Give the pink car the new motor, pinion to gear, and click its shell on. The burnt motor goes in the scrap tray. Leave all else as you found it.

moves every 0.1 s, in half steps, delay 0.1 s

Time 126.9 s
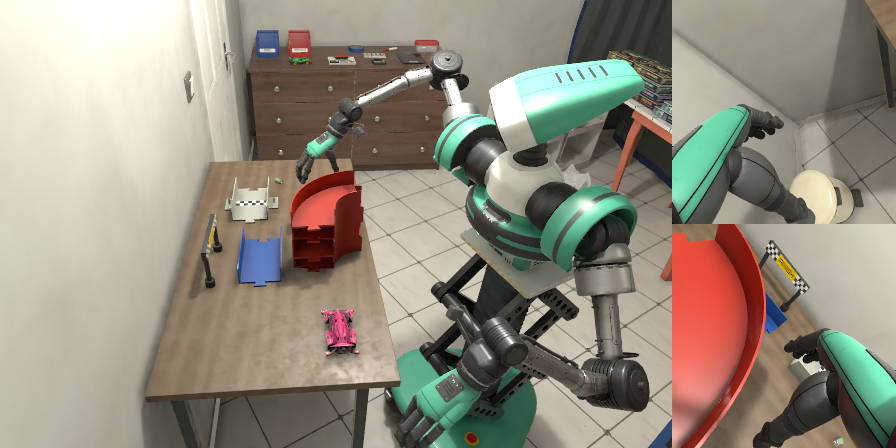C536 R489681562499600500409499458096t515488623i521606624m504606625r487607622l472604602e585613608 L545697367500600501591499542096t515512623i521394624m504394625r487393622l472396602e638692386

hold
B498502495
B492506481
B484511464
B477516450
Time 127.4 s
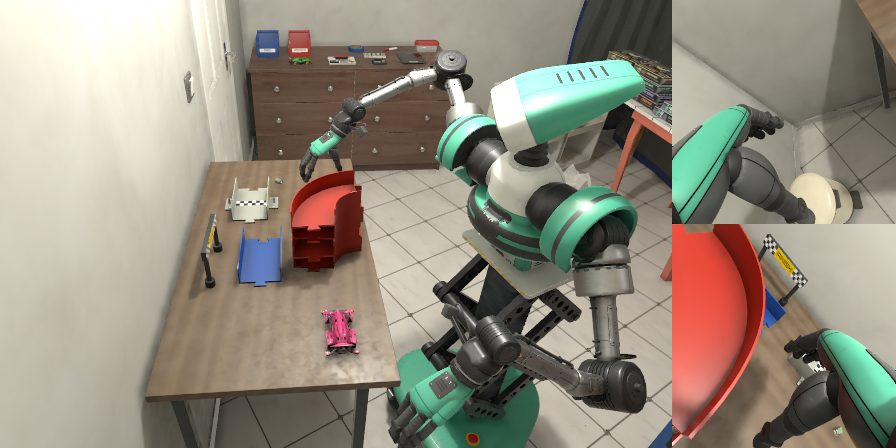C536 R494682567500600500408500461096t515488623i521606624m504606625r487607622l472604602e589613609 L542697369501600501592499538096t515512623i521394624m504394625r487393622l472396602e637692385

B473520440
B472521436
B474520439
B477517447
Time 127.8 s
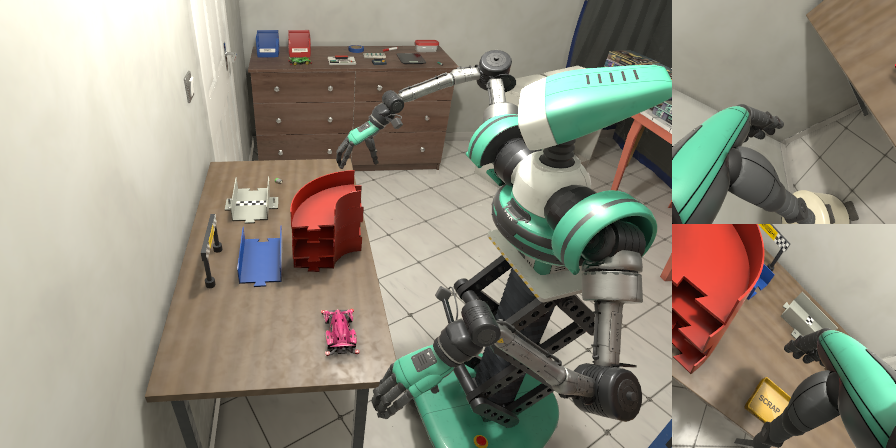C536 R524681586499600500402499478096t515488623i521606624m504606625r487607622l472604602e622613610 L536696383500600501598500521096t515512623i521394624m504394625r487393622l472396602e631692382

B483513460
B490507477
hold
hold
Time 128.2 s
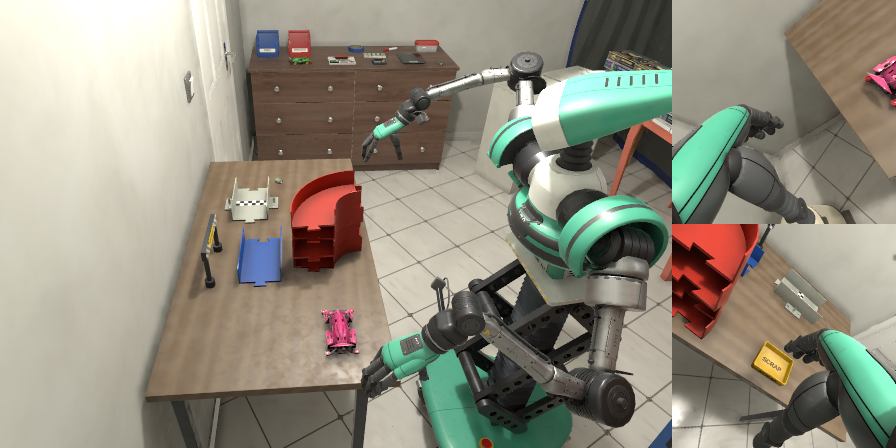C536 R541681593499600500401499488096t515488623i521606624m504606625r487607622l472604602e645613607 L533697390500600501599500511096t515512623i521394624m504394625r487393622l472396602e626692380

hold
hold
hold
hold
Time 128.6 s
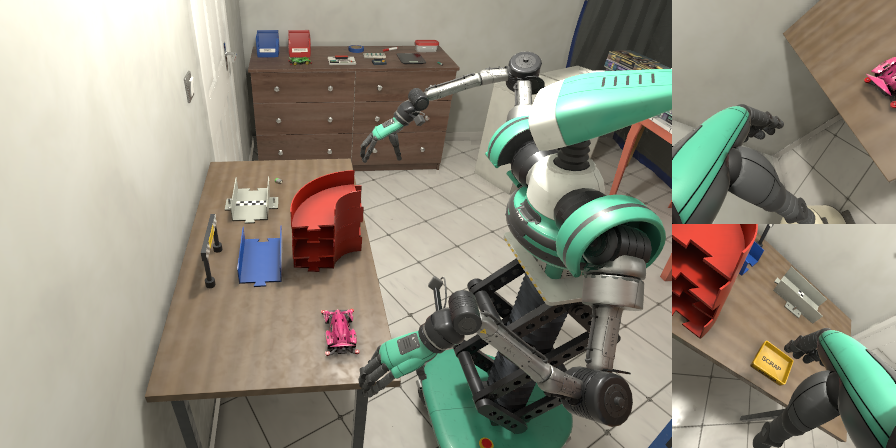C536 R540681594499600500401499488096t515488623i521606624m504606625r487607622l472604602e645613607 L532697390501600501599499511096t515512623i521394624m504394625r487393622l472396602e626692380

hold
hold
hold
hold
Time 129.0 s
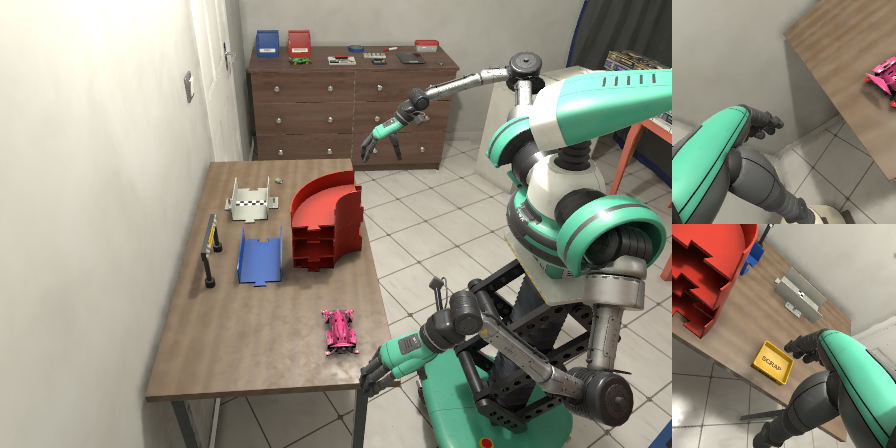C536 R540681594499600500401499488096t515488623i521606624m504606625r487607622l472604602e645613607 L532697390501600501599499512096t515512623i521394624m504394625r487393622l472396602e626692380

Lm500501500
Li498500500m500515500r500508501l500501501
Li496500500m500547485r500538496l502520507
Li495500500m501555465r502563471l505552498
Lm502541453r502553450l507562471
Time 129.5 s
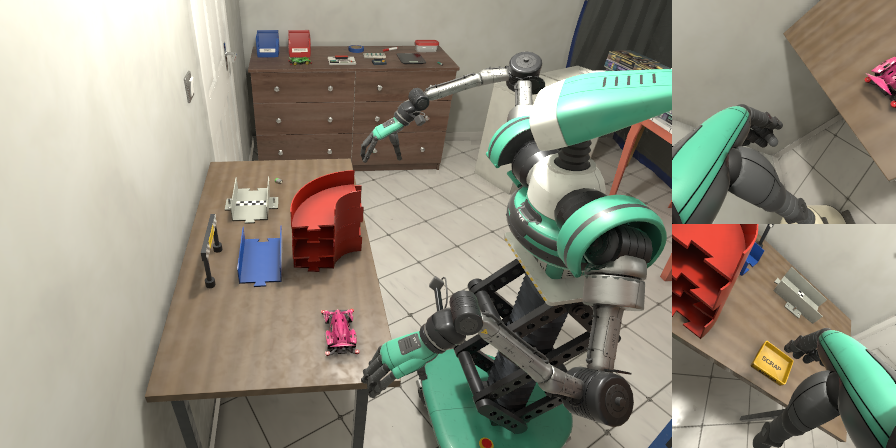C536 R540681594499600500401499488096t515488623i521606624m504606625r487607622l472604602e645613607 L532697390501600501599499512080t515512623i517394624m504439610r487434616l474420609e626692380

Li498500500m502517465r502526452l505541452
Lm501505483r501505473l502514462
Ll500499485
Ll501500498
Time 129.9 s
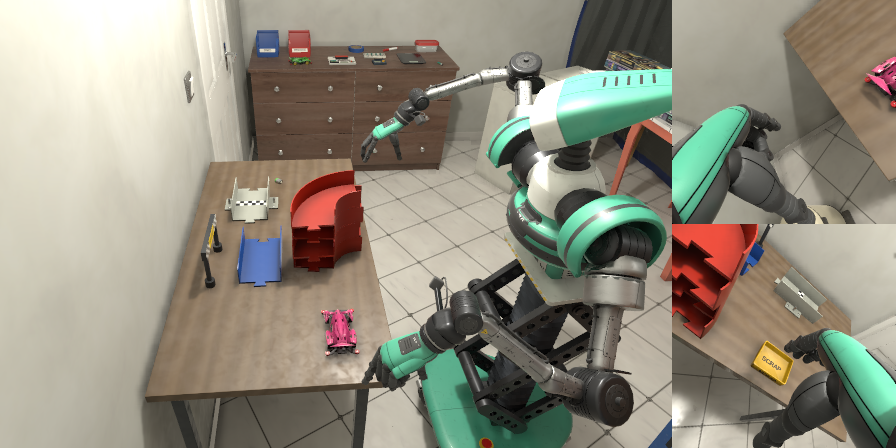C536 R540681594499600500401499488096t515488623i521606624m504606625r487607622l472604602e645613607 L532697390501600501599499512071t515512623i515395624m506456575r490460568l478462562e626692380

Rt505503501i500503499 Lm500500499r500499499l501500498
Rt534524502i501513494m500508499r500503499
Rt557554489i503522488m500522495r499512496l498504497 Ll500499497
Rt553580469i505531477m500535486r497525488l494507495 Ll500500499
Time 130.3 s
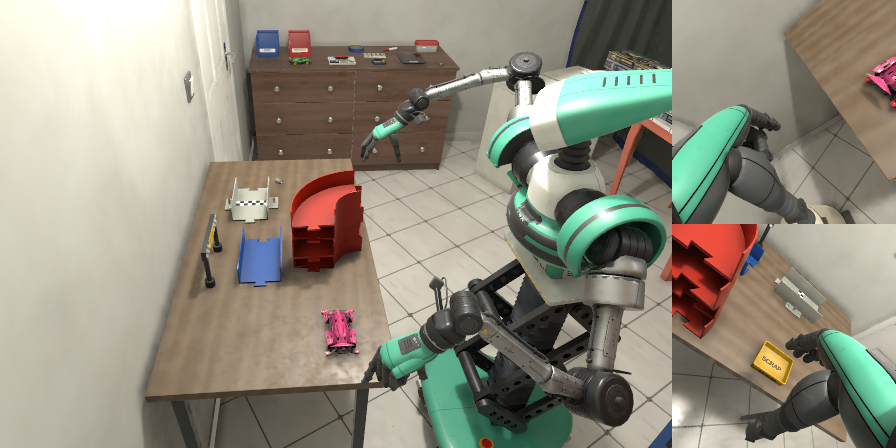C536 R540681594499600500401499488096t536500625i522613621m504611625r487609621l472604602e645613607 L532697390501600501599499512072t515512623i515395624m506456574r490460566l479462561e626692380

Rt515588454i504525479m500532484r496527484l491513489 Ll500500499
Rt485566462m501520486r497519486l490516486
Ri501506493m501510491r498510492l494511489
Rt487510496i501501499m500503496
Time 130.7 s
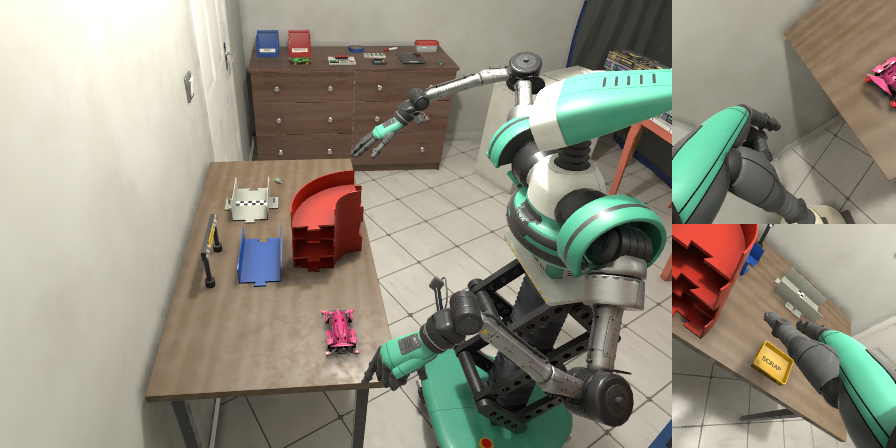C536 R540681594499600500401499488029t563600576i526639603m505649607r483639604l462618591e645613607 L532697390501600501599499512072t515512623i515395624m506456574r490460566l479461560e626692380

Rt495497505i502497502m500481512r500492507l499501499
Rt493489513i503487511m500424517r503451519l502478512
Rt485483516i503482513m501395480r506408497l510436508
Rt477482512i502480512m501418445r506411450l516421475
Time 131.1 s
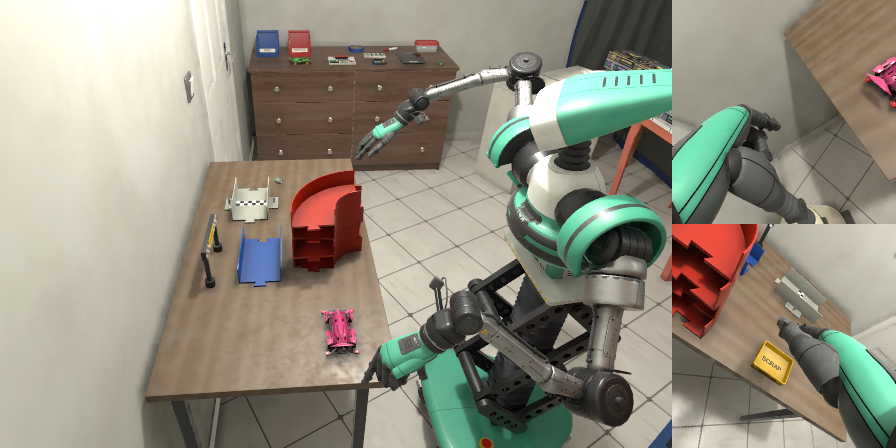C536 R540681594499600500401499488004t554594586i528629612m504598625r485608620l463605600e645613607 L532697390501600501599499512072t515512623i515395624m506456574r490460566l479461560e626692380

Ri500485507m501466445r504449441l512447453
Rt490493502i500493502r501489462l508483458
Rt498498500i499495501m500501492
Rt500498501i500503498r500501495l501500494
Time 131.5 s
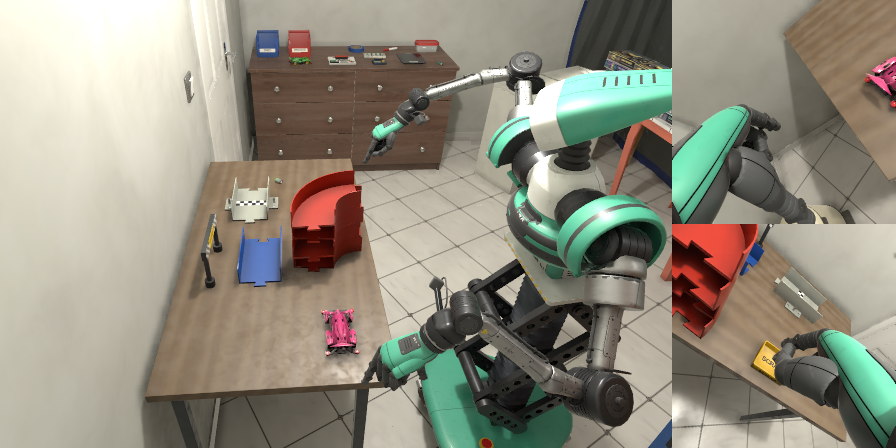C536 R540681594499600500401499488000t533579595i528607624m506540566r490536563l478537558e645613607 L532697390501600501599499512072t515512623i515395624m506456574r490460566l479461560e626692380

Rt500499500i501504497r500501496e502510504
Rr500501497e505524511
Ri501505497e505536515
Rt499500500i500504497e505538515
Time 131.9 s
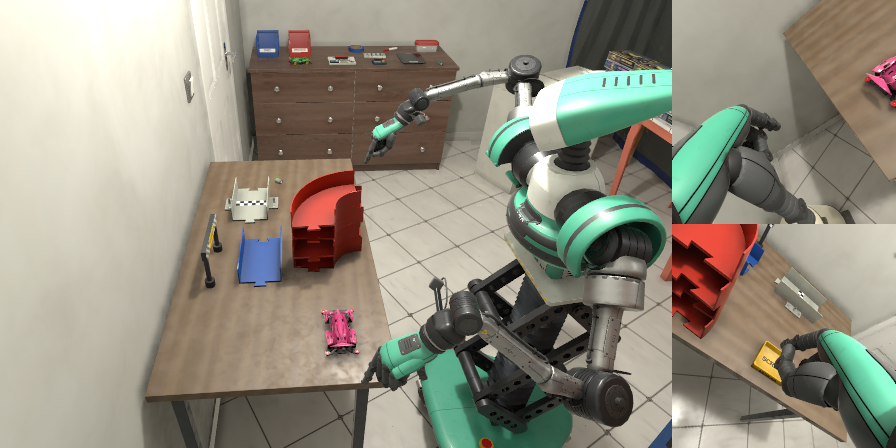C536 R540681594499600500401499488000t533578595i528606624m505541564r490537559l478537555e646615609 L532697390501600501599499512072t515512623i515395624m506456574r490460566l479461560e626692380

Ri500504497e505538513
R502490486500498500500i500504497e503530510 L493504513t500495501i500504501
R503474462497496499500i501504497 L481512537501500502500
R505460439495494498500i501504497 L467518559503500505500t500495501i500505501
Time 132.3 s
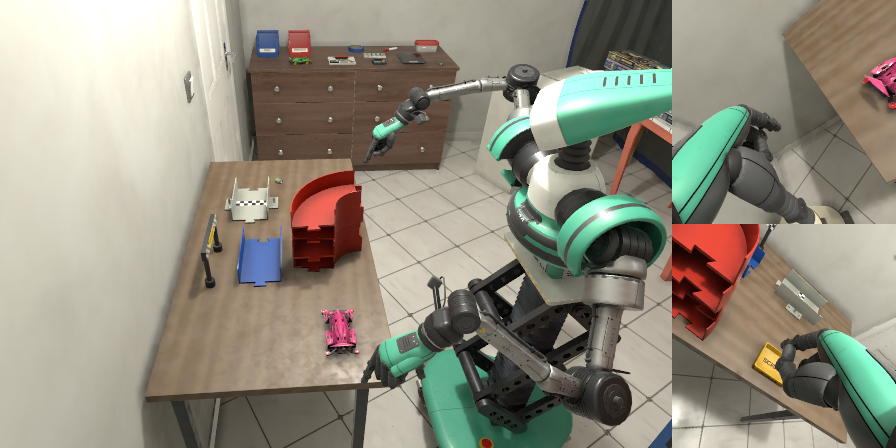C536 R540680591499600500401499487000t532578595i528606624m505541564r490537559l478537555e647623611 L531698392500600501599499512067t515510624i515397625m506456574r490460566l479461560e626692380

R507448425493492499500i501504497 L457524575504502504500t500497501i500504501
R507442416493492499500 L453526584504502504500t500488502i500513502m500500499r500500498l500499499
R506442414493492499500 L452528587504500504500t500497500i500503500m500501500r500500499l500499500
R504450411493492499500 L452528587504500507500t500492501i500508501m500500499l500500499
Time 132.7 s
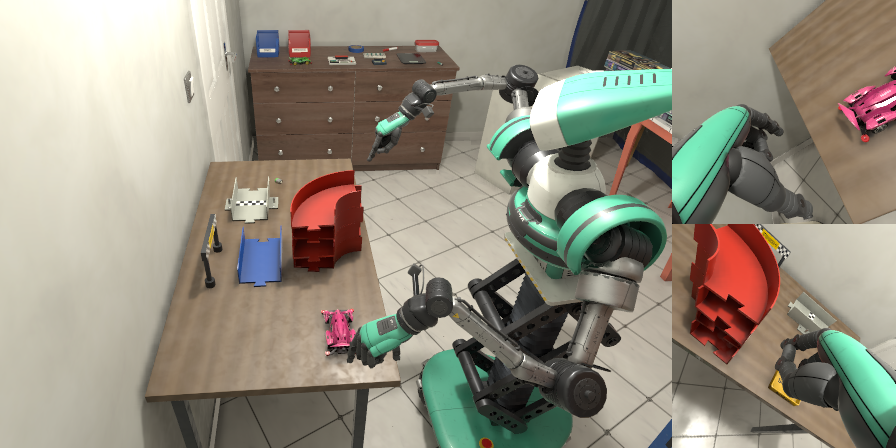C536 R542668575500600495402499482000t532578595i528606624m505541564r490537559l478537555e645624612 L521703409498600504599502511054t515501626i516407626m506456574r490459565l479461559e618696387

R501460405492490497500 L452528587504500507500t500480500i500519500m500500497r500500498l501500498
R493478403490490498500 L456526581505502506500t500503499i500496499m500499500r500500501l501500501
R486500402491492500500 L462522571
R481516400493492499500 L470518556502500504500m500500502
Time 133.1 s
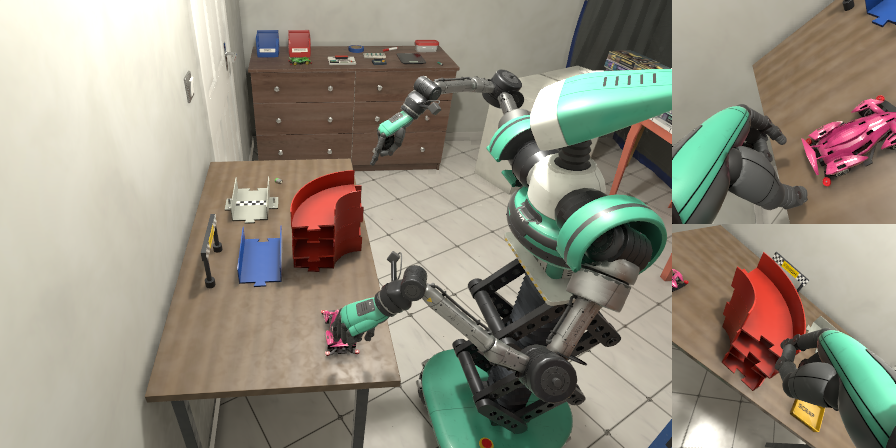C536 R541662554501599489403498475000t532578595i528606624m505541564r490537559l478537555e634629615 L511709428494600507599505510044t515494626i515412627m506456573r490460565l479461559e610699397

R478524399493490499500 L478514540502500504500
R478526399493490499500 L486508525502500504500
R478526399493492499500 L494502510
R480524398493492499500 L499500503
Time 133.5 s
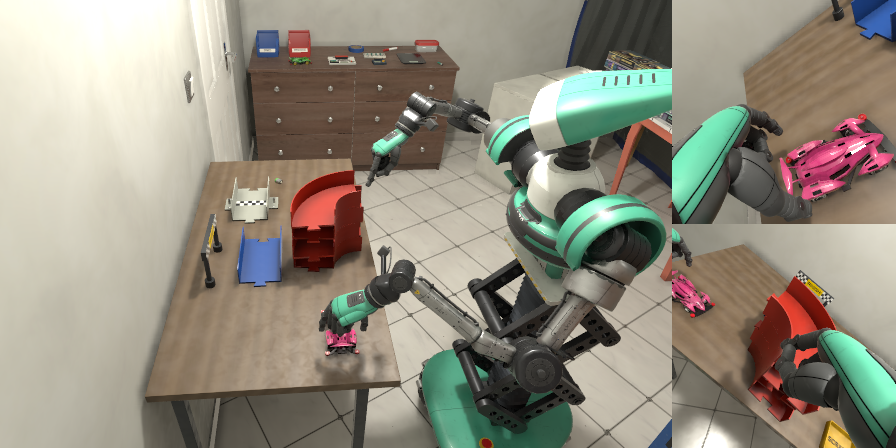C536 R537667532503599484405498469000t532578595i528606624m505541564r490537559l478537555e608650612 L507712436492599507599507510058t515503624i515403625m506456574r490459566l479461560e606700403

R482524397494490501500
R481526400494490501500
R479530401491492500500
R475540407491492500500
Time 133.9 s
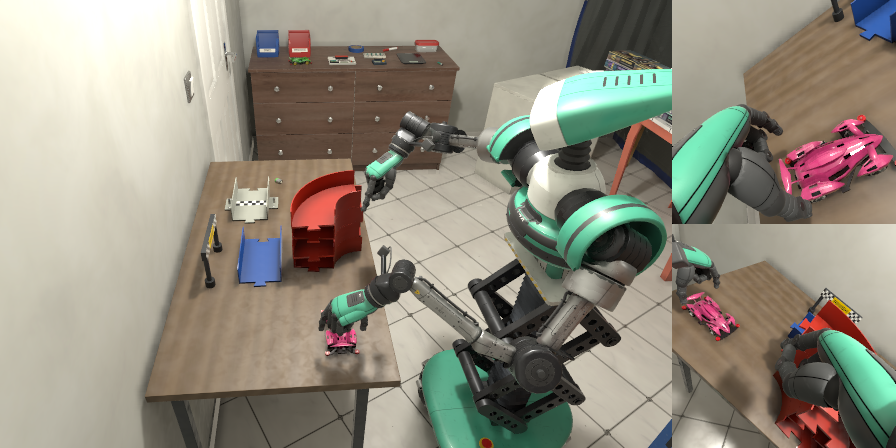C536 R532672510505598480407497463000t532578595i528606624m505541564r490537559l478537555e588665598 L507712436492599508599507510058t515503624i515403625m506456574r490459566l479461560e606700403

R473552415492492502500
R469562426492492502500
R467574436491492500500
R467580440491492500500
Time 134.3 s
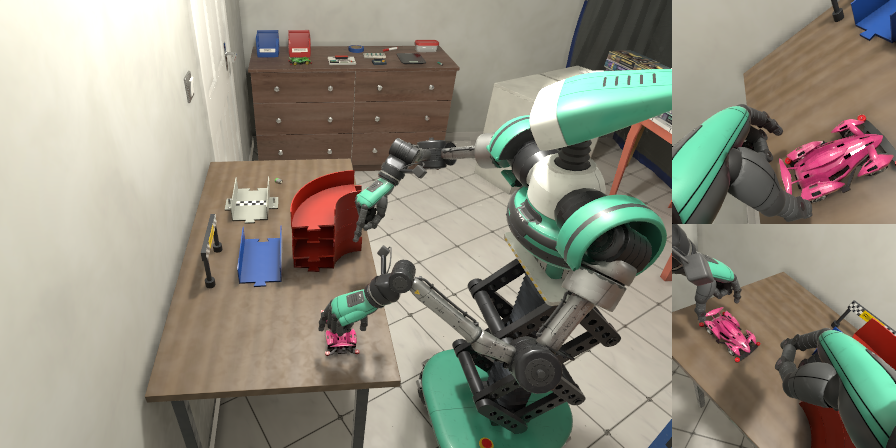C536 R526684492507596474409495458000t532578595i528606624m505541564r490537559l478537555e579674586 L507712436492599508599507510058t515503624i515403625m506456574r490459566l479461560e606700403

R467582443492492502500
R465580444494492501500
R467580443493492499500
R469576448492492502500
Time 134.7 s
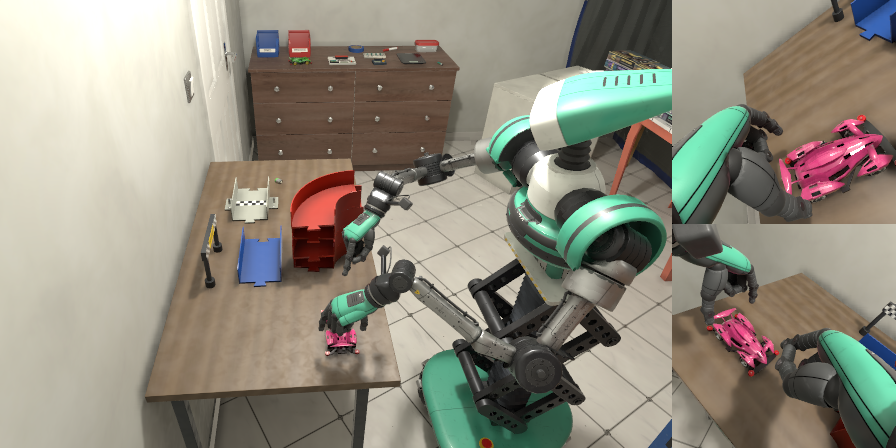C536 R518701479509595470412494452000t532578595i528606624m505541564r490537559l478537555e577682576 L507712436492599507599507510058t515503624i515403625m506456574r490459566l479461560e606700403

R474566457492494502500e497518468
R482544473e496510479
R491518491
R496506502498500501500
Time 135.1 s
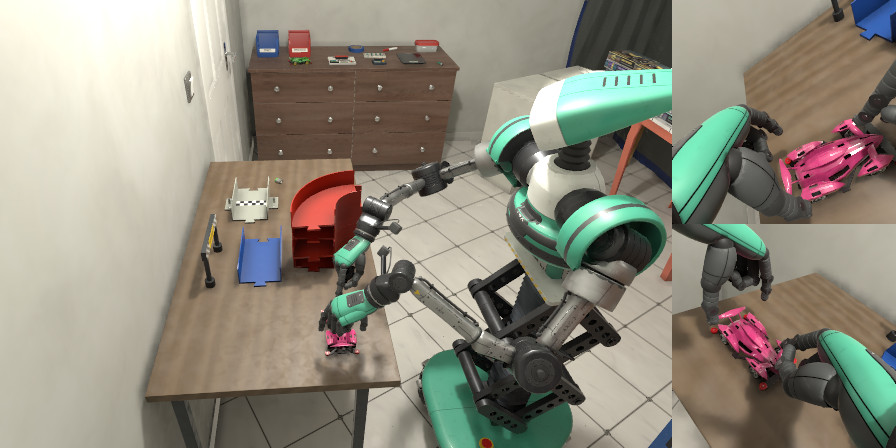C536 R514713470511594467414492449000t532578595i528606624m505541564r490537559l478537555e576687568 L507712436492599508599507510058t515503624i515403625m506456574r490459566l479461560e606700403

R499500503
hold
hold
R520506490496500502500 L500514513502502499500
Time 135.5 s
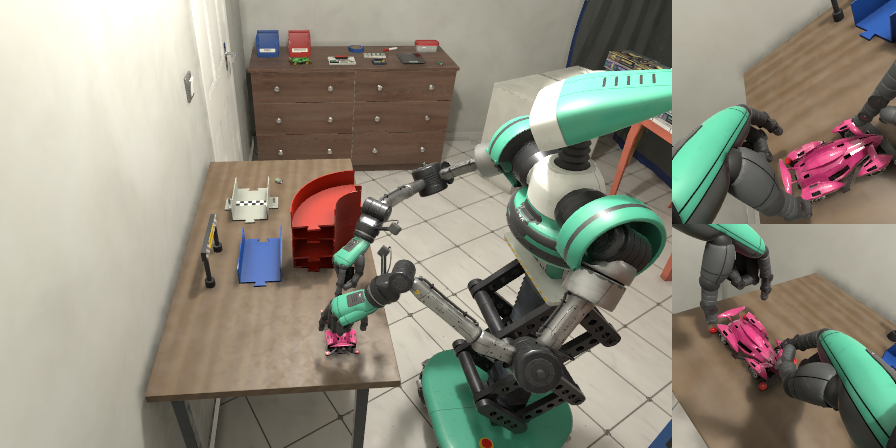C536 R514713470511594466414491449000t532578595i528606624m505541564r490537559l478537555e576687568 L507712436492599508599507510058t515503624i515403625m506456574r490459566l479461560e606700403

R541514479490500503500 L498530528501502497500
R557522471488500504500 L498542528501502497500
R562526468488498504500 L500544522501502497500
R552532469490498503500 L500540513
